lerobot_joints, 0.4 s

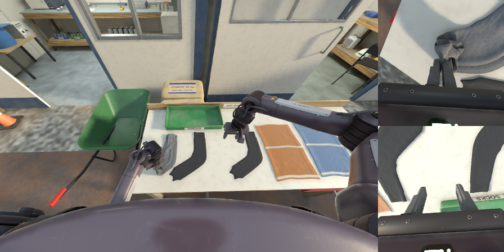R joints 77 48 -98 94 -69 -13 136, 493 -237 1018, 9 0 -100, 3 100 0, 55. L joints -8 7 -8 95 -34 -93 -103, 364 200 882, -9 15 -98, 55 -82 -17, 5. Torso joints 936. Base. Head 0 54. Camera 128 -1 1637, 58 0 -81, 0 -100 0
{"right_j1.pos": 77.3, "right_j2.pos": 48.3, "right_j3.pos": -97.9, "right_j4.pos": 93.8, "right_j5.pos": -69.4, "right_j6.pos": -13.2, "right_j7.pos": 135.9, "right_grip.pos": 50, "left_j1.pos": -8.4, "left_j2.pos": 7.3, "left_j3.pos": -7.9, "left_j4.pos": 95.0, "left_j5.pos": -34.5, "left_j6.pos": -92.6, "left_j7.pos": -103.0, "left_grip.pos": 5, "t1.pos": 936.2, "forward.pos": 0.0, "left.pos": 0.0, "turn_left.pos": 0.0, "pan.pos": -0.1, "tilt.pos": 54.3}

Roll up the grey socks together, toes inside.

{"right_j1.pos": 77.3, "right_j2.pos": 48.3, "right_j3.pos": -97.9, "right_j4.pos": 93.7, "right_j5.pos": -69.4, "right_j6.pos": -13.1, "right_j7.pos": 135.9, "right_grip.pos": 50, "left_j1.pos": -3.8, "left_j2.pos": 7.2, "left_j3.pos": -12.2, "left_j4.pos": 90.4, "left_j5.pos": -32.9, "left_j6.pos": -96.9, "left_j7.pos": -101.0, "left_grip.pos": 1, "t1.pos": 936.2, "forward.pos": 0.0, "left.pos": -0.3, "turn_left.pos": 0.0, "pan.pos": 0.0, "tilt.pos": 54.3}
